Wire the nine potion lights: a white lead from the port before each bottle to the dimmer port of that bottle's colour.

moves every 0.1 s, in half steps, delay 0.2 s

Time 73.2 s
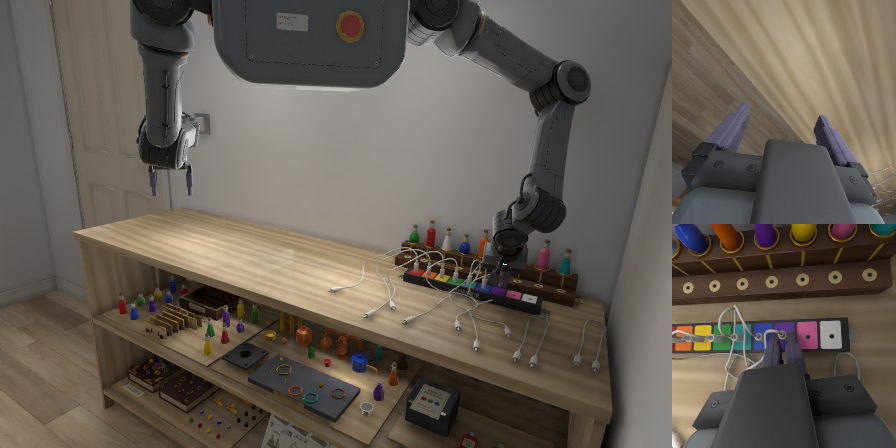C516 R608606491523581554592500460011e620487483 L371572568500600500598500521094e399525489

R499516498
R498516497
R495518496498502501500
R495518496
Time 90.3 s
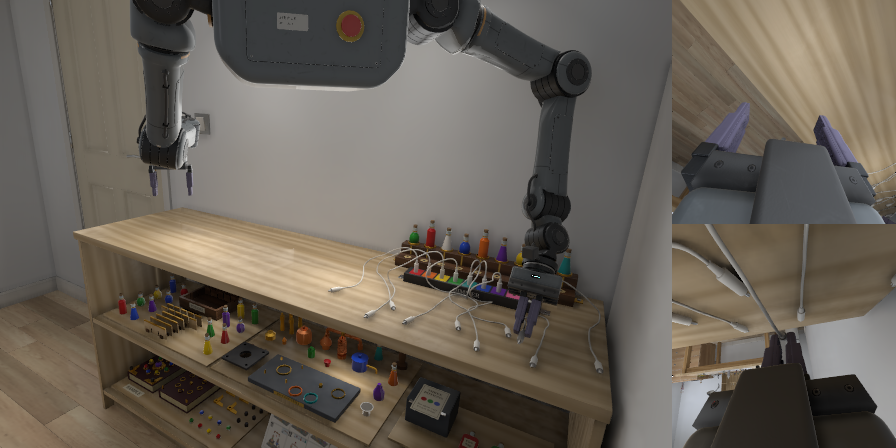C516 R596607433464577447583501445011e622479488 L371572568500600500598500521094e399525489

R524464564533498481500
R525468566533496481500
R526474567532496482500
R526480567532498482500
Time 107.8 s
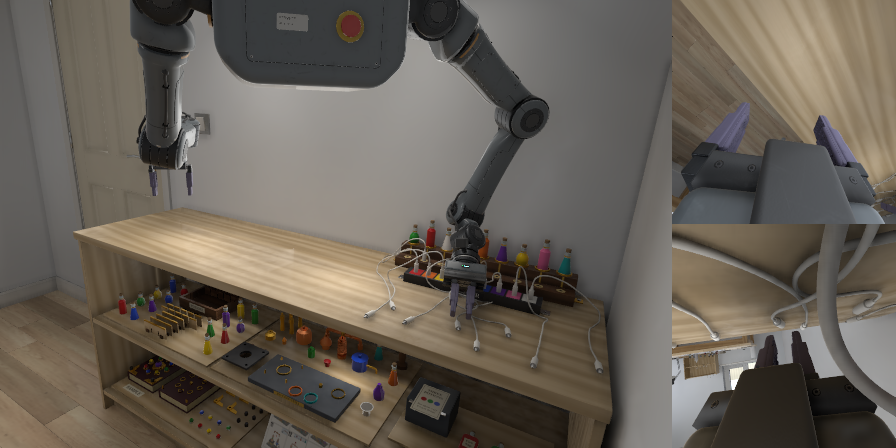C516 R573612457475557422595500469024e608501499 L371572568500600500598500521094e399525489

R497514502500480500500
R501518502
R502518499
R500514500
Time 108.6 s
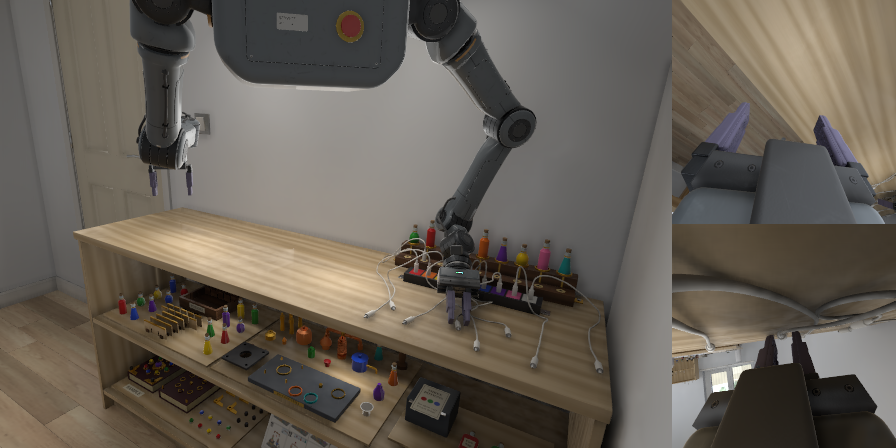C516 R572617457485557420598500482024e603507502 L371572568500600500598500521094e399525489

R500500500500500500477
hold
hold
hold
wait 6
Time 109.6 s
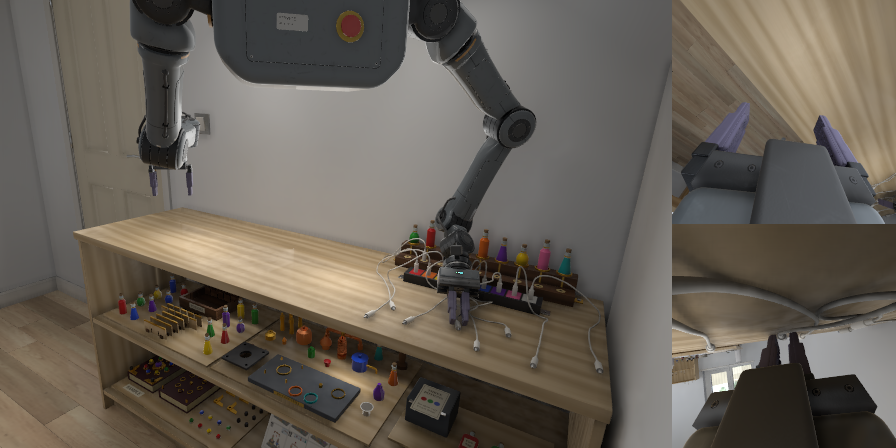C516 R572617457485557420598500481012e603507502 L371572568500600500598500521094e399525489

R501494502502500499500
R498468511515500497500
R497440524529500496500
R496428552535500494500
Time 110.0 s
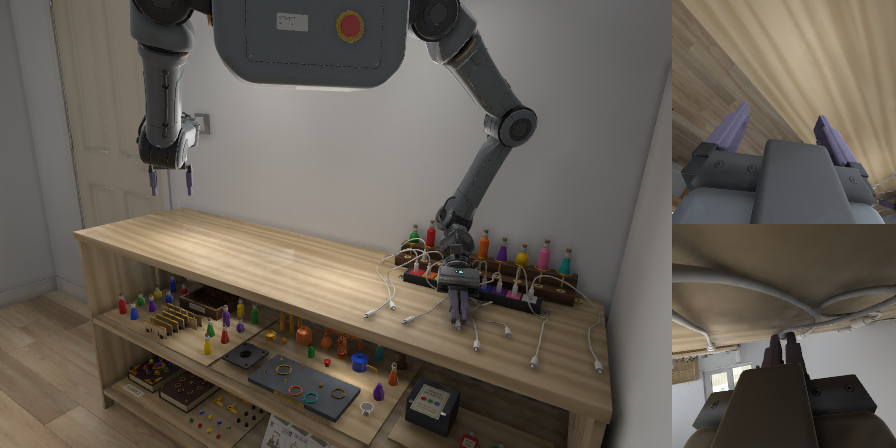C516 R572616458485559421598500482010e603506502 L371572568500600500598500521094e399525489

R489430577534500496500
R484434590534498496500
R486434591534498496500
R486434591534500496500
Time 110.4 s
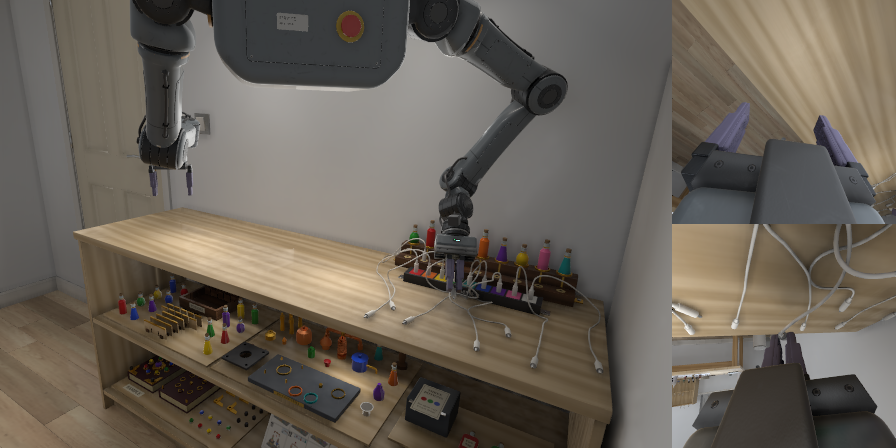C516 R571600471489578439598500482010e616487500 L371572568500600500598500521094e399525489

R486438594534500496500
R486446597535500494500
R486456604538498495500
R483468610538498495500
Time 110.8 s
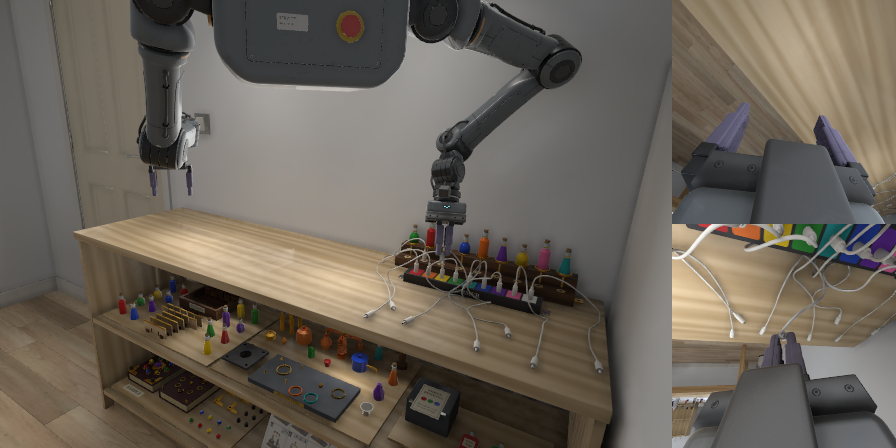C516 R568586491493592461599501483010e622472500 L371572568500600500598500521094e399525489

R483480613538500495500
R481488614538500495500
R484492615538498495500
R483498613538498495500
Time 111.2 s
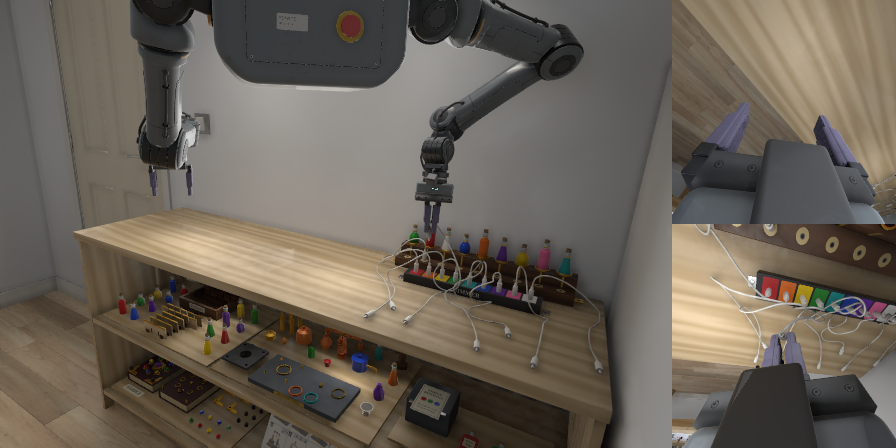C516 R565580513496599486599501484010e622467500 L371572568500600500598500521094e399525489

R484508608540498494500
R485532592540500494500e488532514
R488556573538500495500
R490568551535498494500
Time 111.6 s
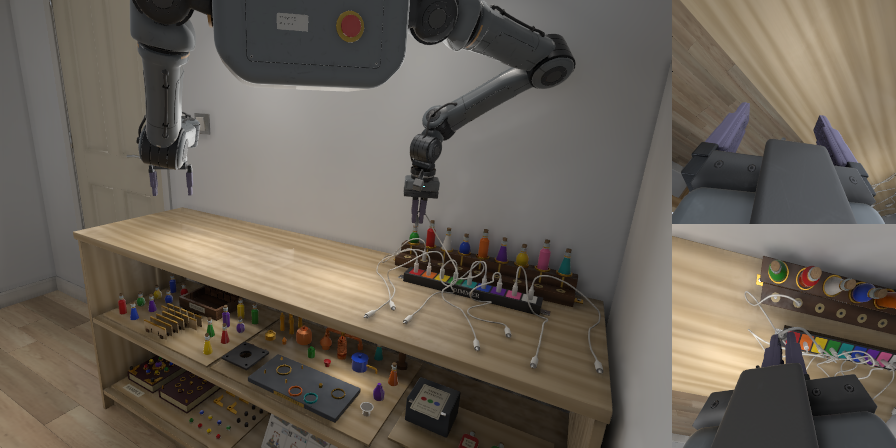C516 R561581540501598519599501486010e621471503 L371572568500600500598500521094e399525489

R495574531535498494500
R498572514534498496500
R502566499533498494500
R503556493528500495500
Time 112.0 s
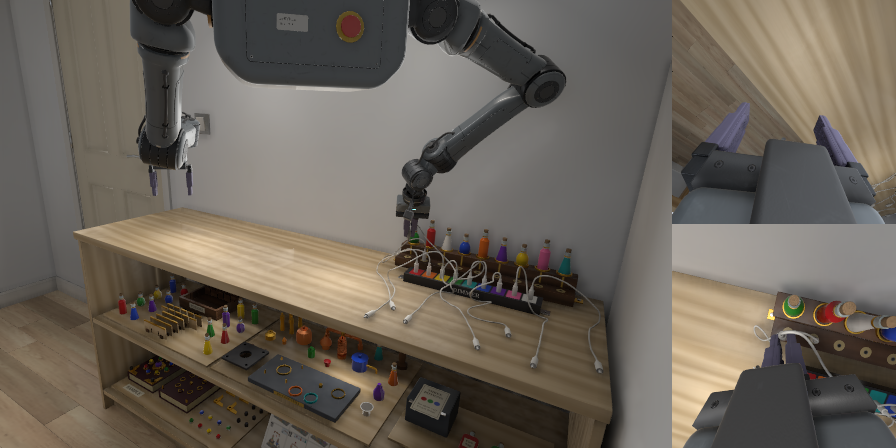C516 R559594551505591541599501487010e617482504 L371572568500600500598500521094e399526489

R501534492518500497500
hold
hold
hold
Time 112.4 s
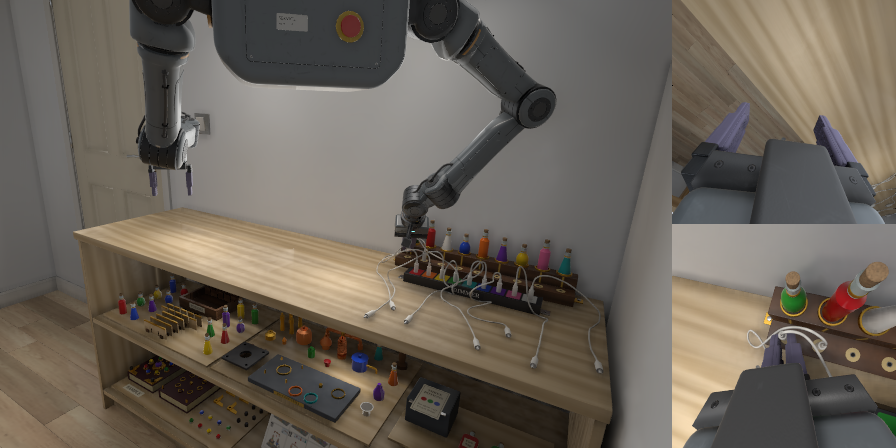C516 R559605550508581558599500487010e612495501 L371572568500600500598500521094e399526489

hold
hold
hold
R502508499
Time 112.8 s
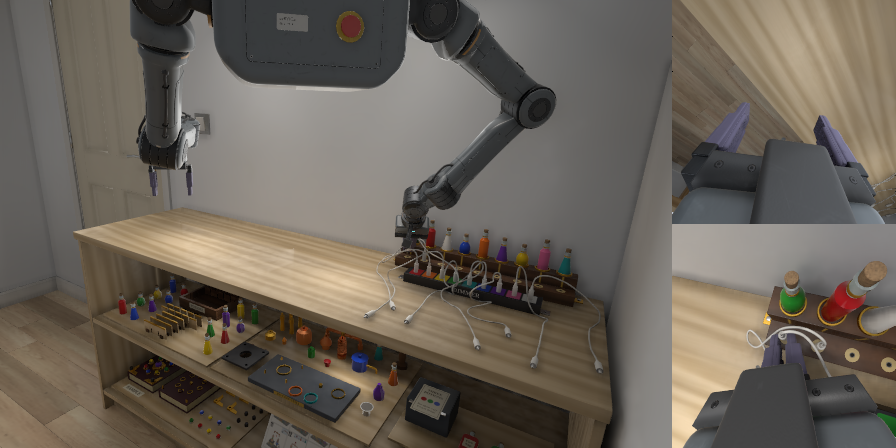C516 R559605550507581558599500487010e612495501 L371572568500600500598500521094e399526489

R502514499
R500516497
R500516497
R500516497
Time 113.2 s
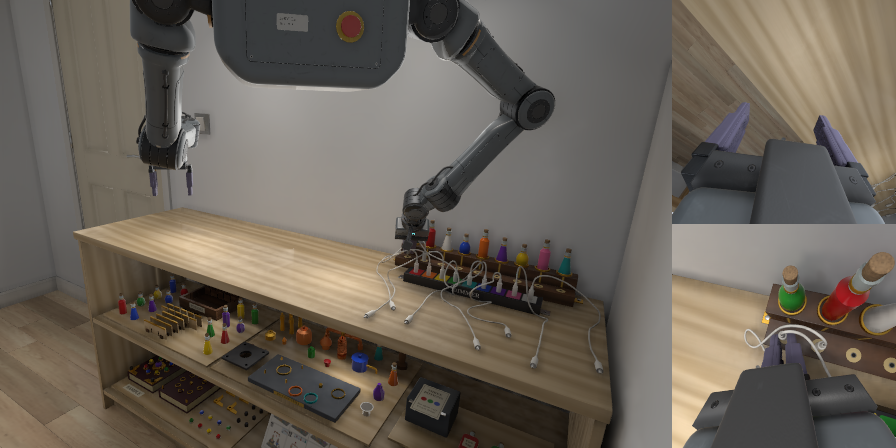C516 R559607550507581558599500487010e611496501 L371572568500600500598500521094e399526489

R499518496
R501518494
R501518494
R501516494
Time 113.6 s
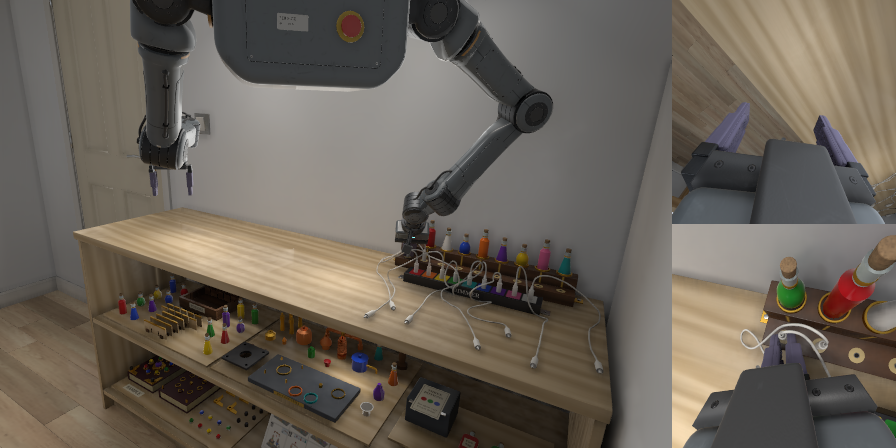C516 R559609550507580559599500487011e610498500 L371572568500600500598500521094e399525489

R499512496
R500506497
R500498500
R500496500
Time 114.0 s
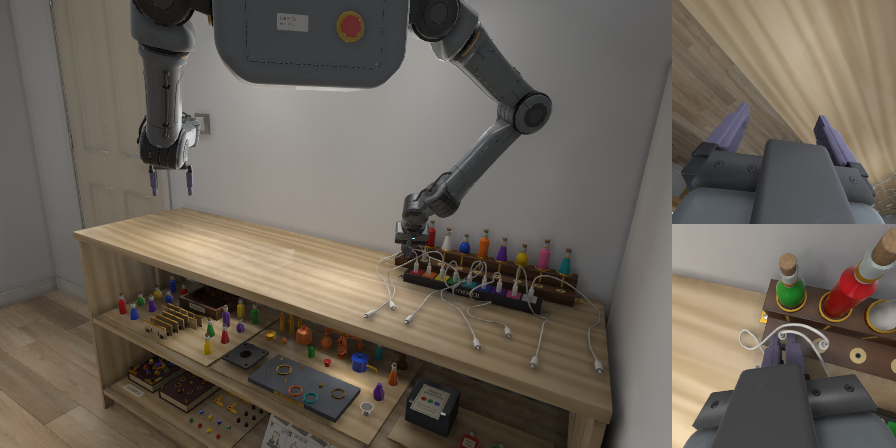C516 R559610550507580559599500487011e610499500 L371572568500600500598500521094e399526489

hold
hold
R500496500502500499513
hold
hold
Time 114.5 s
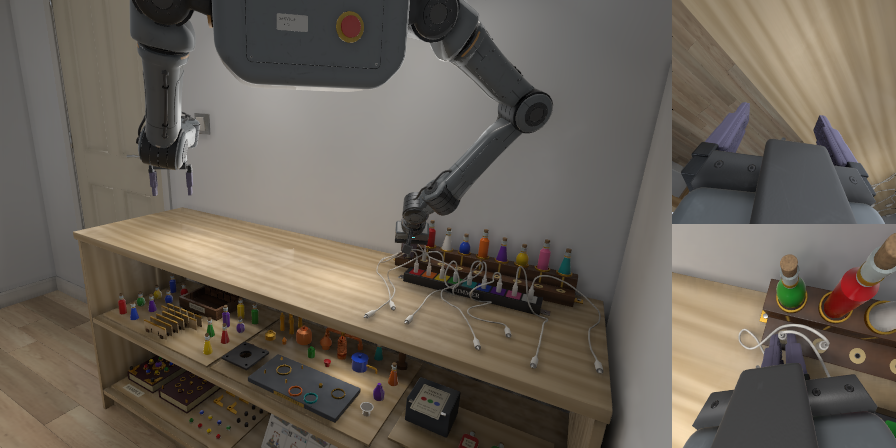C516 R559610550507581558599500487011e610498500 L371572568500600500598500521094e399526489

hold
hold
hold
R500488493491500501500
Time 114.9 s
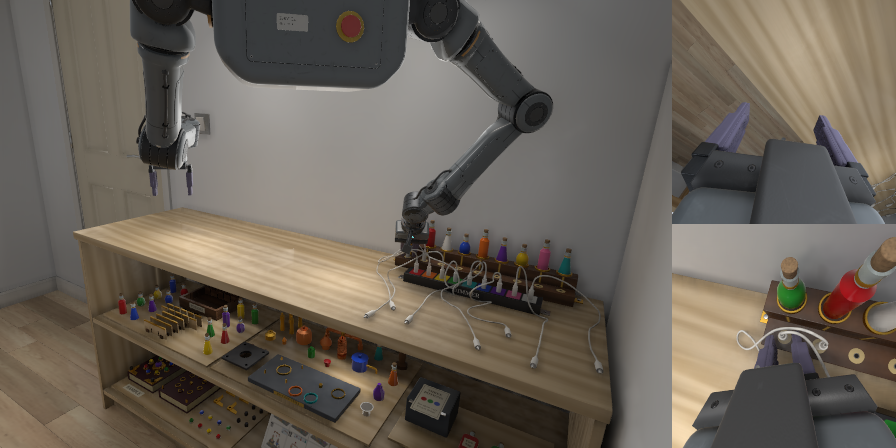C516 R559609550508581558599500487024e610498500 L371572568500600500598500521094e399525489

R499464478475502506500
R510442463466502507500
R522430445464502508500
R531430431463502507500
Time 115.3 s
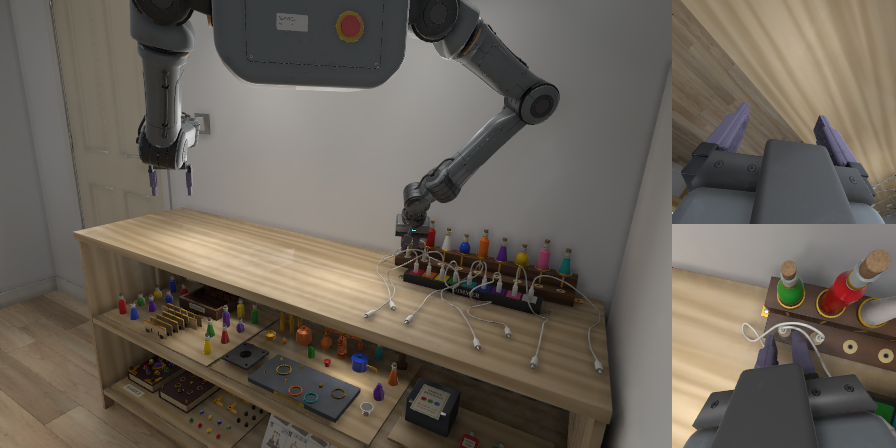C516 R559604547506588548599501486024e613493501 L371572568500600500598500521094e399526489

R538436426461502508500
R539452420461504508500
R541474414460504506500
R541496406460502506500
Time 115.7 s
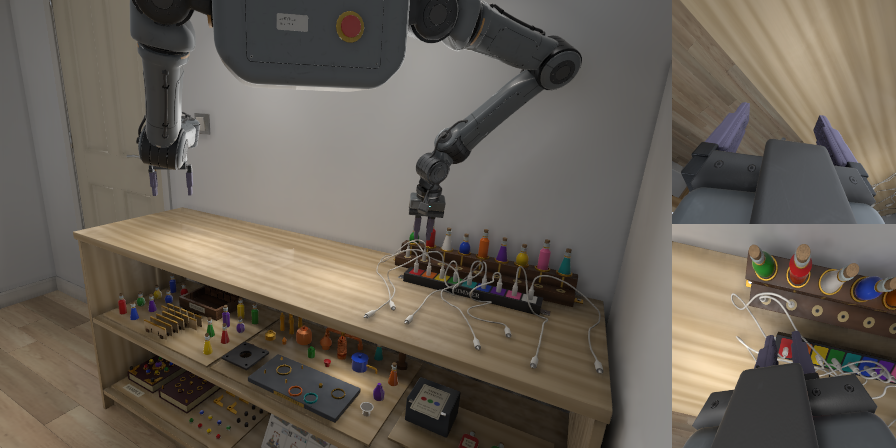C516 R566589532501597523599503484024e622472499 L371572568500600500598500521094e399526489

R540510402461502508500
R541518399461504508500
R539520400463504507500
R539522400463502507500
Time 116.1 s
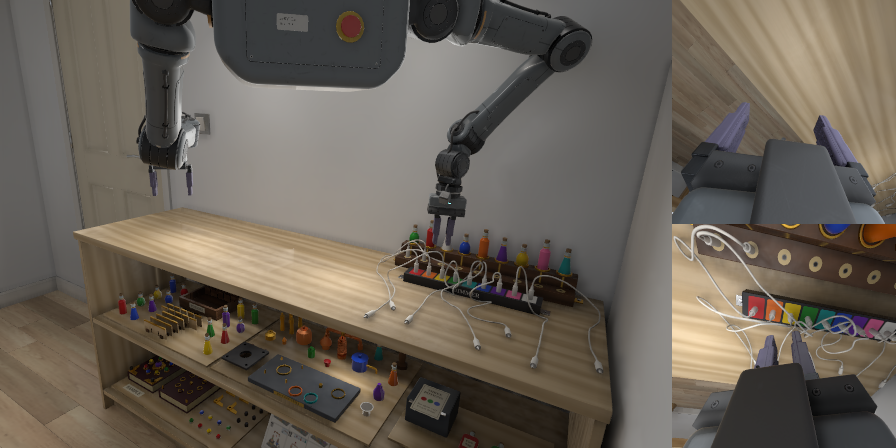C516 R575589511495600494598503481024e624463497 L371572568500600500598500521094e399526489

R540524402461502508500
R539526403461502508500
R537528404463502507500
R539530403463502507500
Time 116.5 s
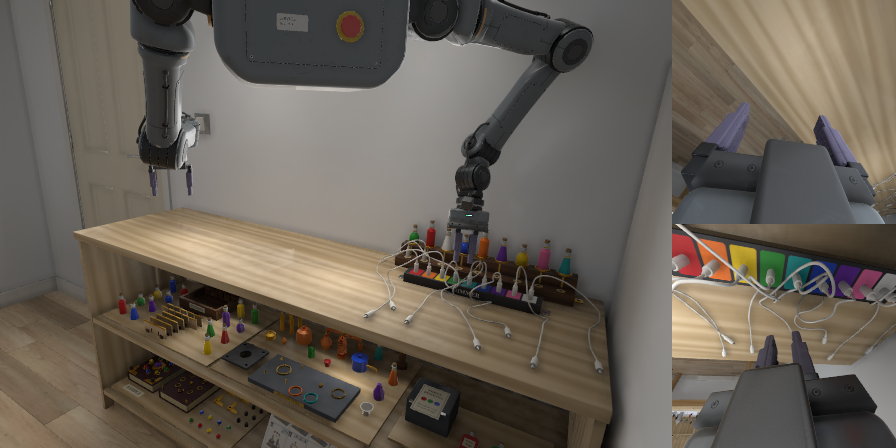C516 R584594489489593466597503478024e624463496 L371572568500600500598500521094e399526489

R539532403463502507500
R538532406463504507500e484560504
R538532406463504507500e479566505
R535536418465502506500
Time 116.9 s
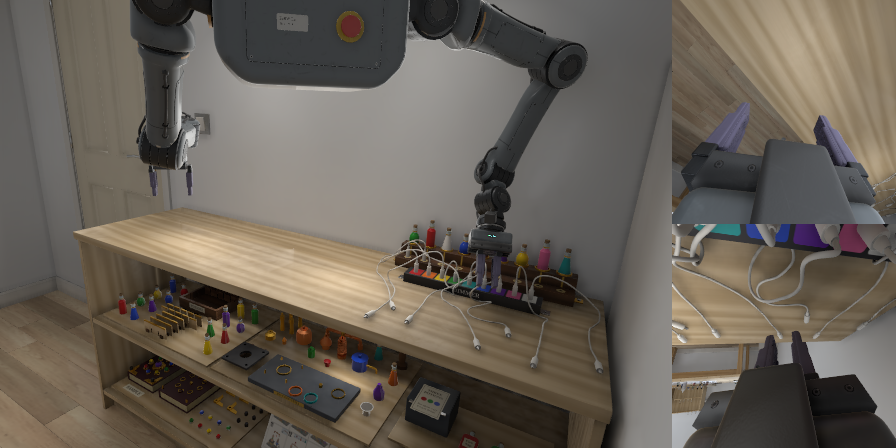C516 R592601468483580442597502475024e623473496 L371572568500600500598500521094e399526489

R525542435463502507500
R515538462472500505500
R505528487487500502500
R503516498
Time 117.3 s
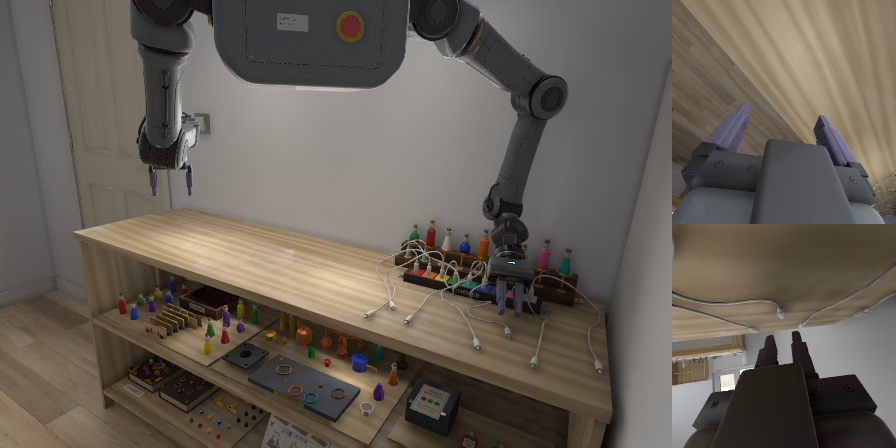C516 R599609451478560423596501472024e616491497 L371572568500600500598500521094e399526489

hold
hold
hold
R500512503502498499500
R499522506502496499500
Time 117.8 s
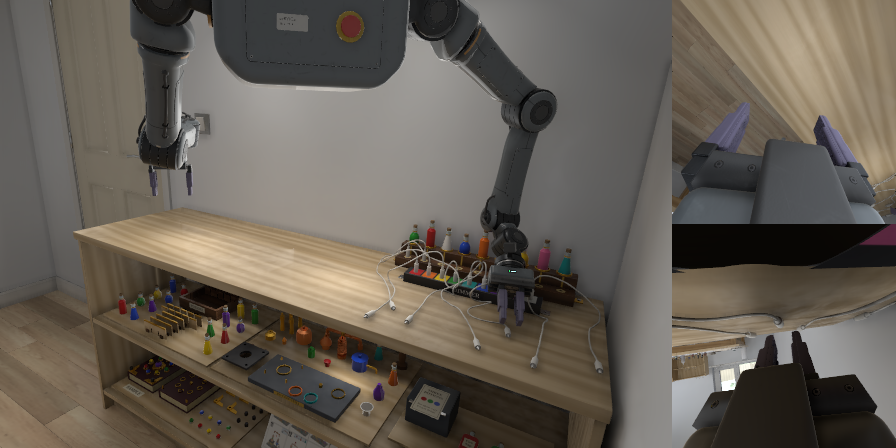C516 R599612450478557421596500473024e611498498 L371572568500600500598500521094e399526489

R498524504
R501520502
hold
R498504501
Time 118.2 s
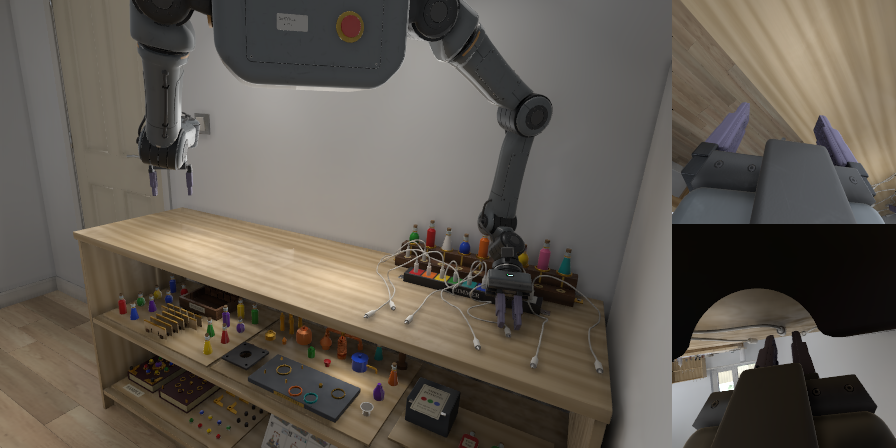C516 R599616451479558421597500474024e609501498 L371572568500600500598500521094e399526489

hold
hold
R500500500500500500477
hold
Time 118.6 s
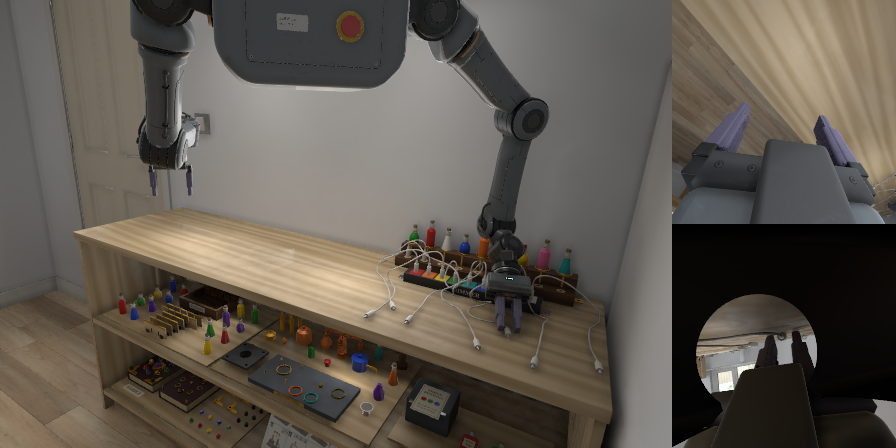C516 R599617451479558421597500474024e608503498 L371572568500600500598500521094e399526489

hold
hold
hold
hold
R500494500503500500500
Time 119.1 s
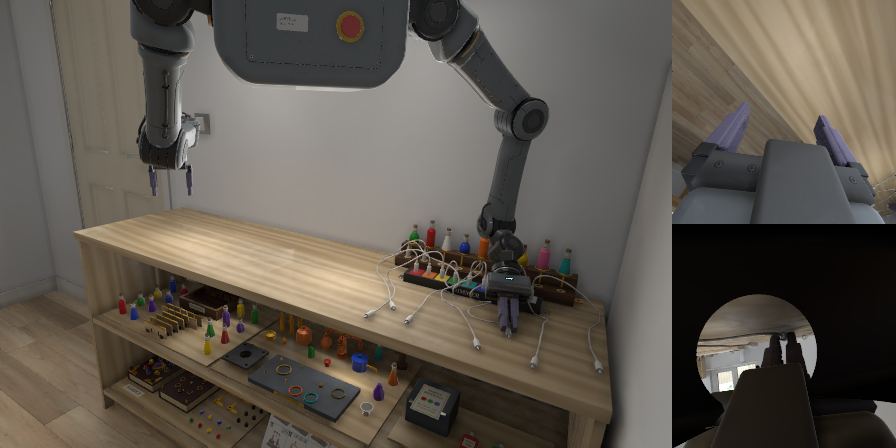C516 R599617451479558421597500474011e608503498 L371572568500600500598500521094e399526489

R501472502515500497500
R507446510527502490500
R514430534533504488500
R515426558536504489500
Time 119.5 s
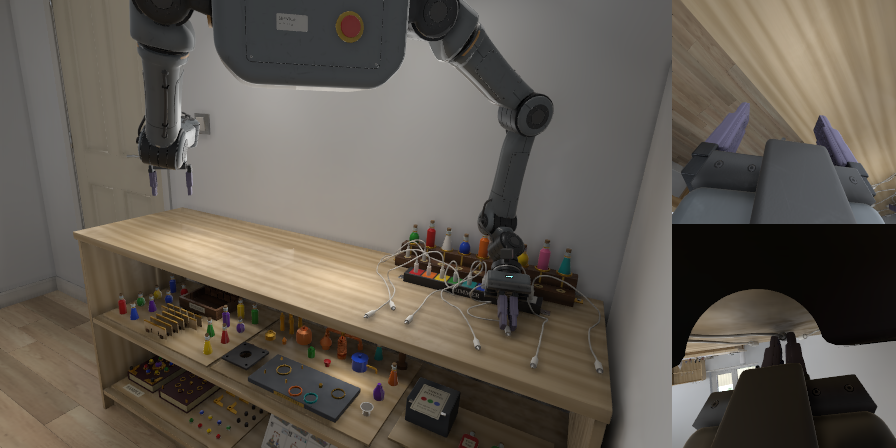C516 R598615451480562424597500475010e612497497 L371572568500600500598500521094e399526489

R516426570536502489500
R517428569535502490500
R519432570535504490500
R520436572536504489500
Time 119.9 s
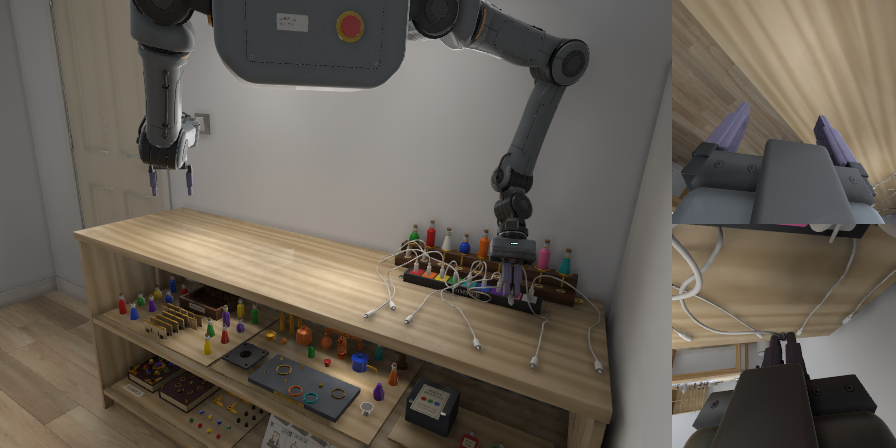C516 R602599462486581443596498473010e624469495 L371572568500600500598500521094e399526489

R521446574536502489500
R520456576535502490500
R521468581535502490500
R525478586536502489500
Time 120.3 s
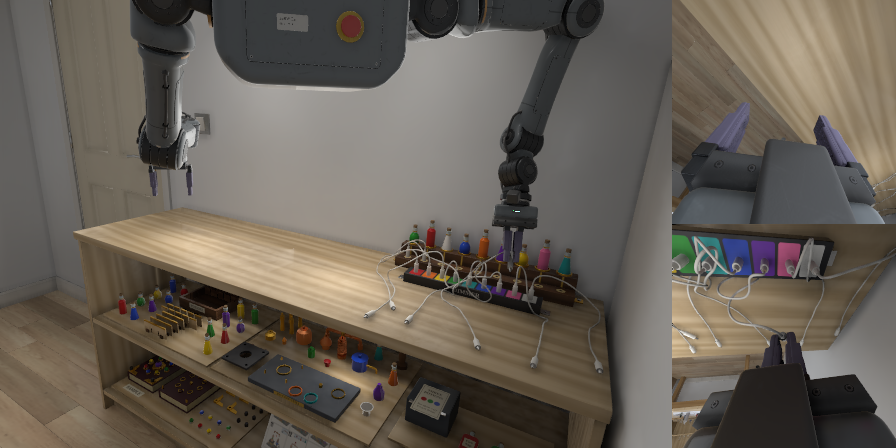C516 R606585478493594468595497470010e625446494 L371572568500600500598500521094e399526489

R523488587536502489500
R522496585536502489500
R520514576536504489500
R518530566536504489500
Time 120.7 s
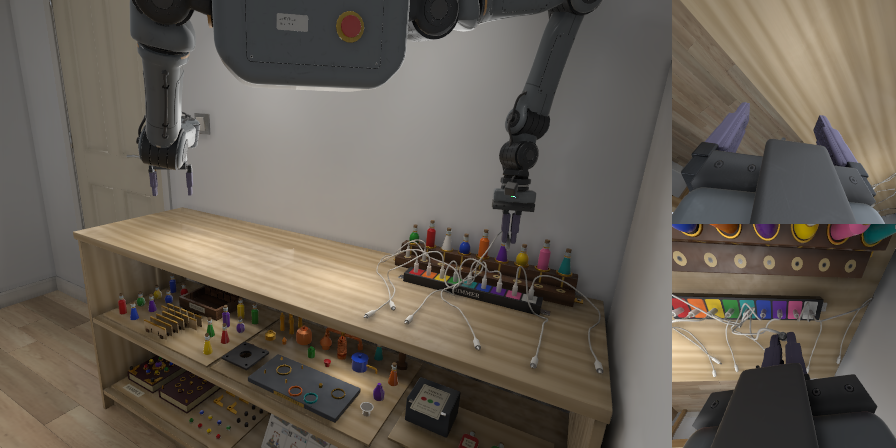C516 R611580497501600494595497468010e624436492 L371572568500600500598500521094e399526489

R512550555538502488500
R511564543537502486500
R506570525535502487500
R504568512535502487500
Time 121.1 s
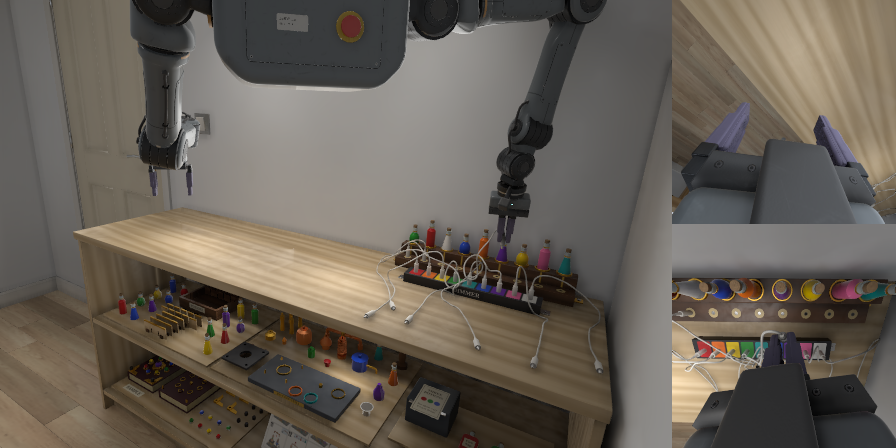C516 R615586512510597522594499465010e625443492 L371572568500600500598500521094e399526489

R500564500535502487500
R497560492533502488500
R496540491524502493500
hold
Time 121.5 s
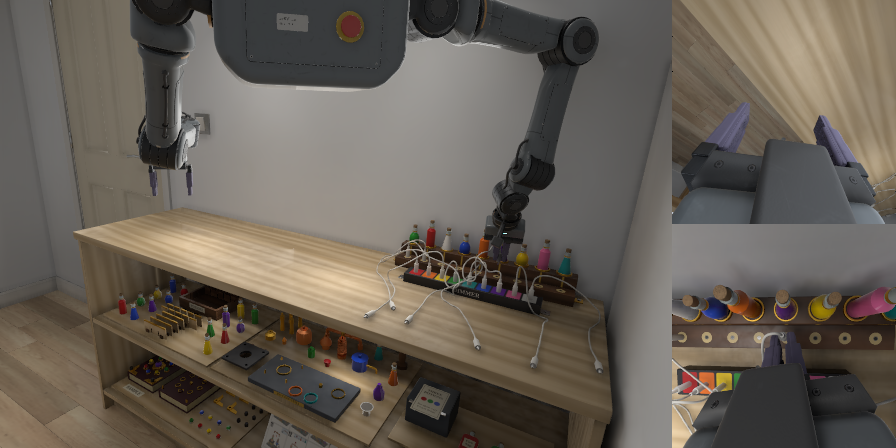C516 R617600517519587546593499463010e625467492 L371572568500600500598500521094e399526489

hold
hold
R499502498
hold
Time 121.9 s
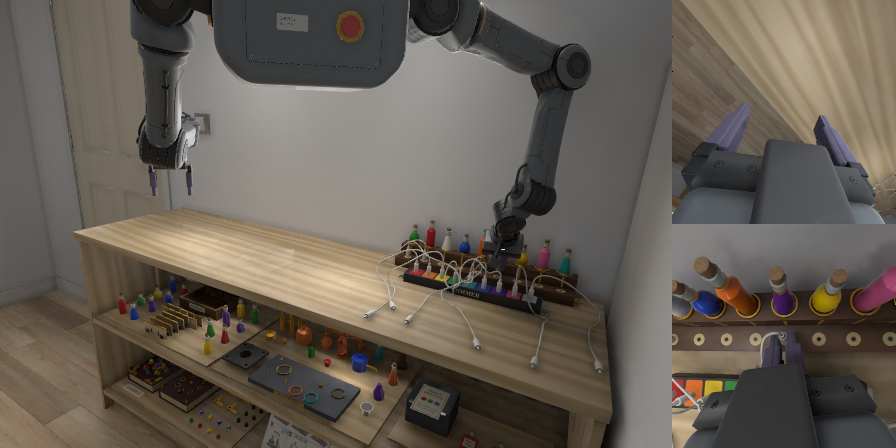C516 R616605516523581555593500462010e622477490 L371572568500600500598500521094e399526489

hold
R499508498
R500516497
R499518498
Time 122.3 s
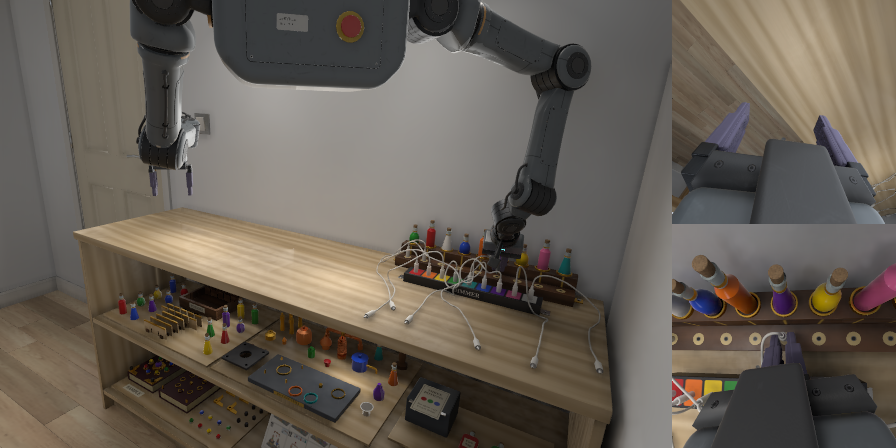C516 R616605515522581555593500462010e623477490 L371572568500600500598500521094e399526489

R499516498
R497516500
R496516498
R495516496
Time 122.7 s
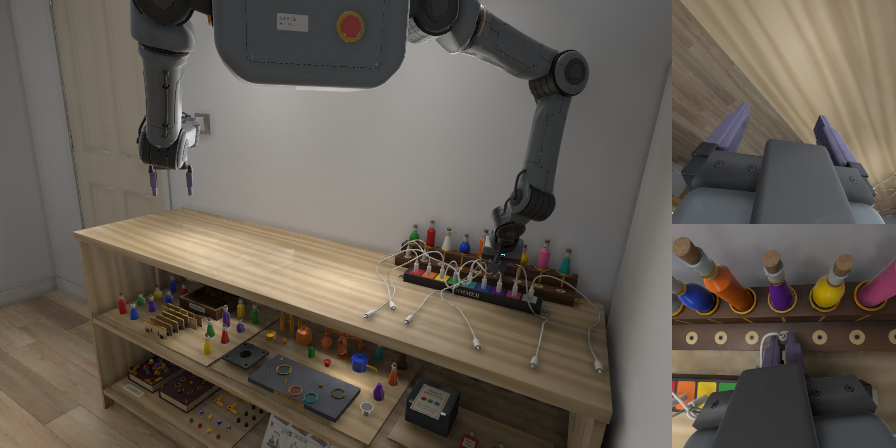C516 R616608515523580555592500462010e622481490 L371572568500600500598500521094e399526489

R495516496
R495514496
hold
R496508498
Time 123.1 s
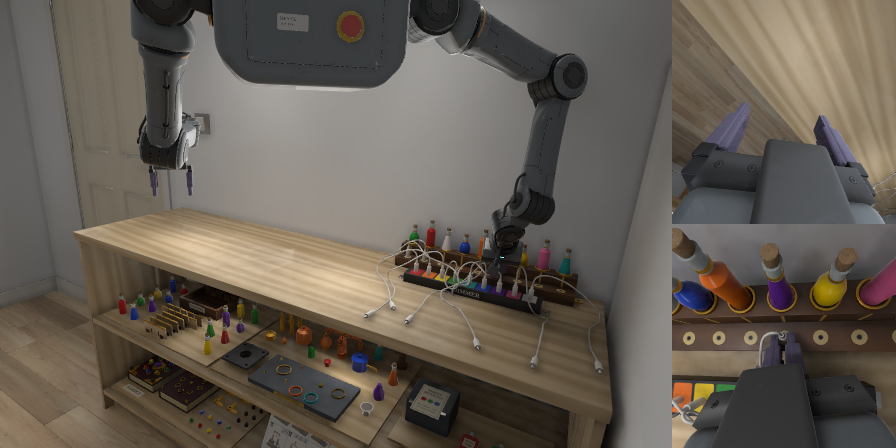C516 R616610515523580556592500462010e621483489 L371572568500600500598500521094e399525489

R497500500
R500498500
hold
hold
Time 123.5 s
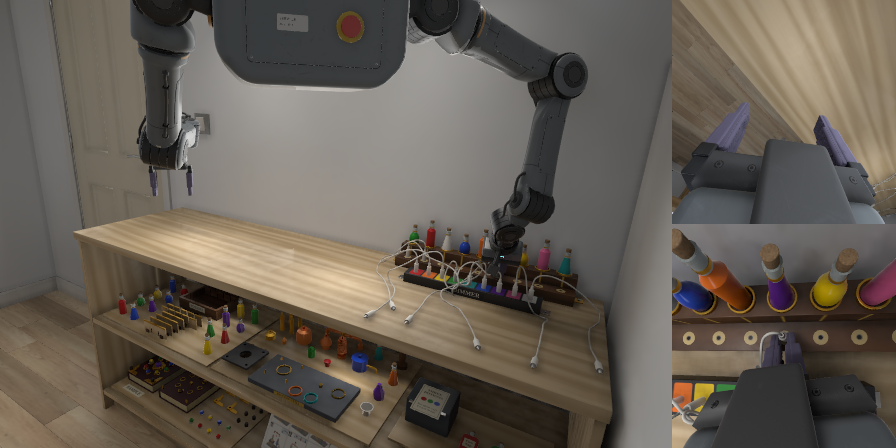C516 R616610515523581555592500462010e621482490 L371572568500600500598500521094e399526489

R498498501500500500514
hold
hold
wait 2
R500500497
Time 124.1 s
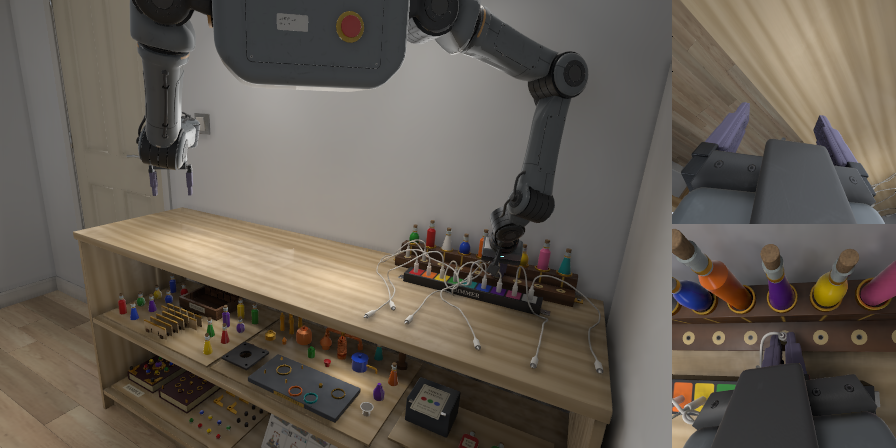C516 R616609515522581554592500462016e621481490 L371572568500600500598500521094e399526489

R500498497498500501500
R496482491485498503500
R490460480471496508500
R485442469465496510500
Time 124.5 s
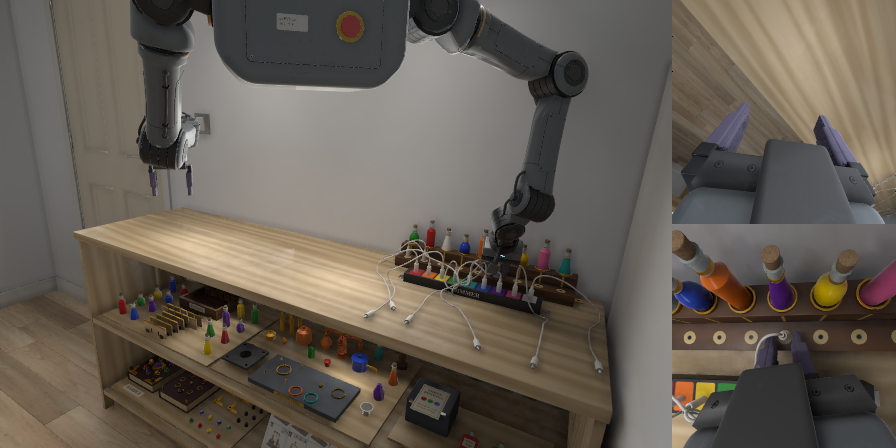C516 R616609515522581554592500462024e622481490 L371572568500600500598500521094e399526489

R479436456464496511500
R474436450462496512500
R473440445462496512500
R468456439464496511500
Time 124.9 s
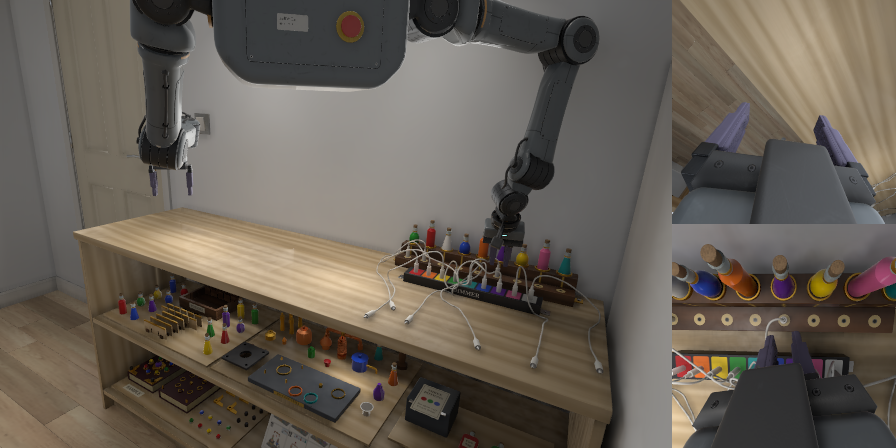C516 R613598508515593534594498465024e625460492 L371572568500600500598500521094e399526489

R464474432463496510500
R462494426461496511500
R461510422462496512500
R459518419464496511500
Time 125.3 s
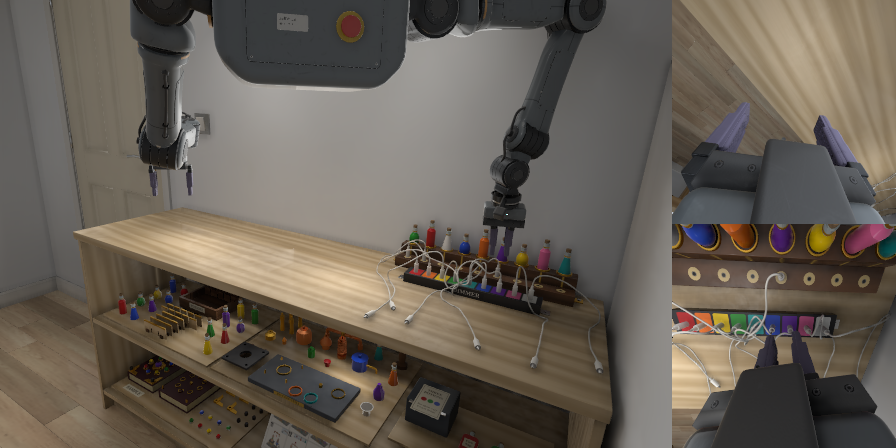C516 R606588495507600507595496468024e625446493 L371572568500600500598500521094e399526489

R459522419463496510500
R458524421463498510500
R460526423464498511500
R461528422464496511500
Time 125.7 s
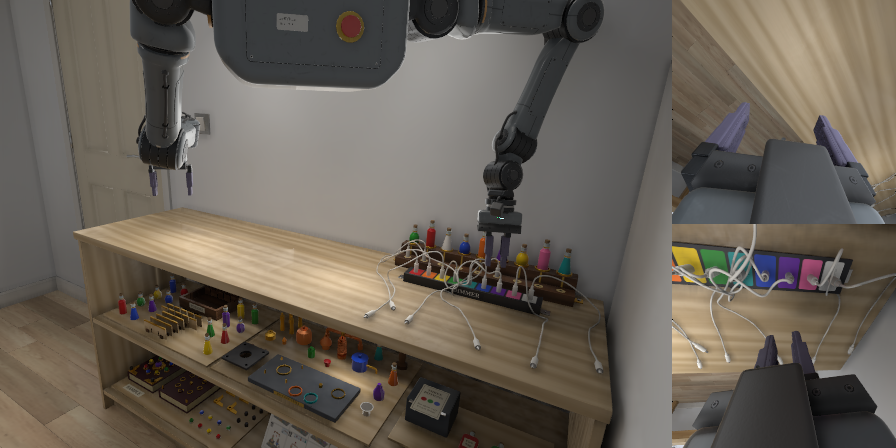C516 R597591478498598479596496472024e625452493 L371572568500600500598500521094e399526489

R461530422464496511500
R460532423464496511500
R461532425463496510500
R461534425463496510500
